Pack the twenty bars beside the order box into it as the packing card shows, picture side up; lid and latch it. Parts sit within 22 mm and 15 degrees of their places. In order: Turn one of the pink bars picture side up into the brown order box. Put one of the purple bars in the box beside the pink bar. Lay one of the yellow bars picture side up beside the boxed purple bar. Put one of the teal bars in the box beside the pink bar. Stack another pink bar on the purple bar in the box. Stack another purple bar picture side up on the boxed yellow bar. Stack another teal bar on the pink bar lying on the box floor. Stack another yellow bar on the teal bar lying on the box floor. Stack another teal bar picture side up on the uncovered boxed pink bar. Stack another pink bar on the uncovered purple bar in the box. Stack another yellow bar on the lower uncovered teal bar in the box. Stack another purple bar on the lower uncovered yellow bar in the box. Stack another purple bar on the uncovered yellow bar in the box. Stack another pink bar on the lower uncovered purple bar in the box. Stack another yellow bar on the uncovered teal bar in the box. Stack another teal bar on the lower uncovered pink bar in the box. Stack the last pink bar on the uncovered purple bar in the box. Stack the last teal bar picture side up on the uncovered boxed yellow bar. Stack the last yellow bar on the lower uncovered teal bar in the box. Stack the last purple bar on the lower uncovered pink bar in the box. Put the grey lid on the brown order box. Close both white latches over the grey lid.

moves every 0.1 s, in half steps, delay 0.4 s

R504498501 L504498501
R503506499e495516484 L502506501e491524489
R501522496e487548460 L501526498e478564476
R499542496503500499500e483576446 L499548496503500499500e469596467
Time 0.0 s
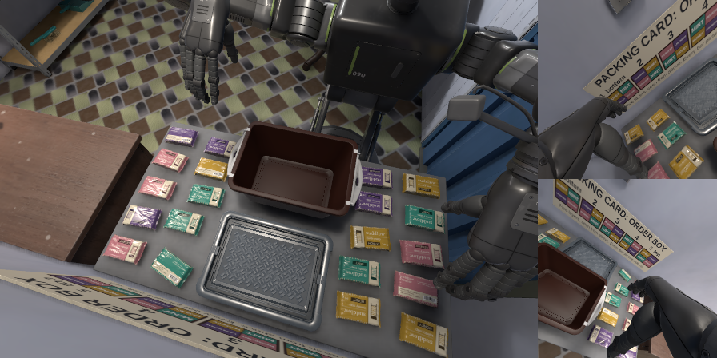C565 R474585353500600500467500406096t515488623i521606624m504606625r487607622l472604602e444580429 L562590270500600500533500594096t515512623i521394624m504394625r487393622l472396602e639578308

R499554496e483590440 L500558494e465608464
R503550499e486590437 L501550498e463604465
R505538506e489578442 L505536506e462594469
R505520510497500501500e492554458 L505518510497500501500e464572476
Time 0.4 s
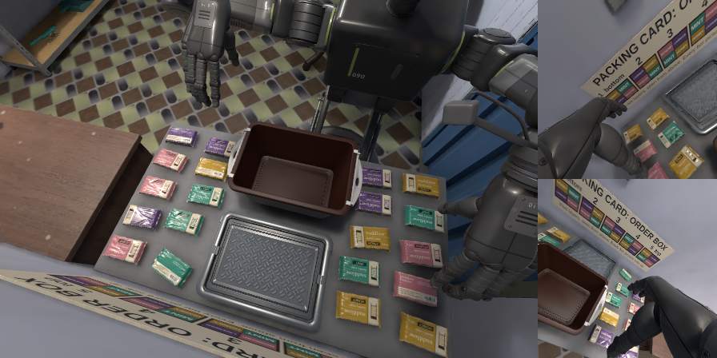C565 R474588352500600500467500406096t515488623i521606624m504606625r487607622l472604602e442584426 L562594270500600500533500594096t515512623i521394624m504394625r487393622l472396602e637583306

R505500510e498520480 L505498510e479534487
R506492508
L505492506
hold
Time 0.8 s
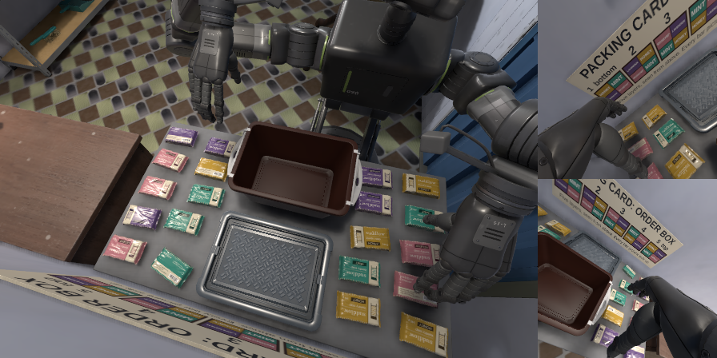C565 R474599352501600501467501406096t515488623i521606624m504606625r487607622l472604602e439602415 L561605269500600501533499594096t515512623i521394624m504394625r487393622l472396602e630605299

hold
hold
B499496501
R504496501499500502500 B495485503
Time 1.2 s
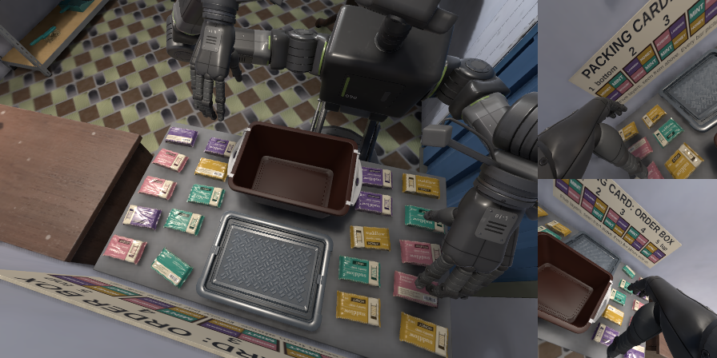C565 R474598353500600500467500406096t515488623i521606624m504606625r487607622l472604602e439604412 L562603270500600500533500594096t515512623i521394624m504394625r487393622l472396602e627608298

B491470506
B487457508
B485448509
B483444510
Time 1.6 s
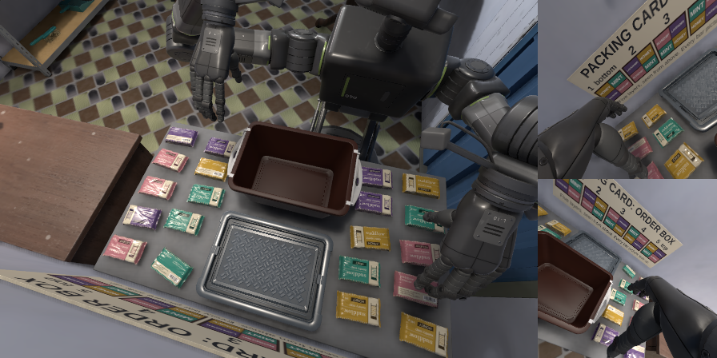C565 R474598353500600500467501406096t515488623i521606624m504606625r487607622l472604602e439604413 L562604270500600501533499594096t515512623i521394624m504394625r487393622l472396602e627608298

B483444511
B485450510
B488460508
R507498498 B492473505
